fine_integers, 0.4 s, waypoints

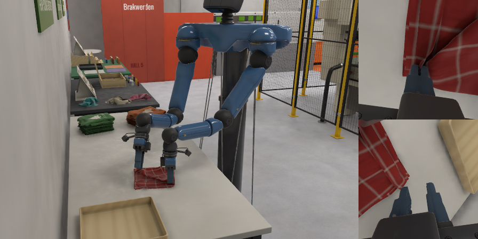R 671 -150 104, 51 21 -83, 77 31 55, 27. L 591 -26 25, 6 3 -100, -83 -55 -7, 2. Base. Camera 1805 734 800, -82 -48 -31, -50 86 0
67070,-15035,10442,15229,22684,6874,2701,59052,-2645,2547,-27141,14623,-532,187,0,0,0

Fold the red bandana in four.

66741,-15279,10385,16289,22157,6561,2701,59043,-2631,2543,-27140,14625,-529,112,3,4,1
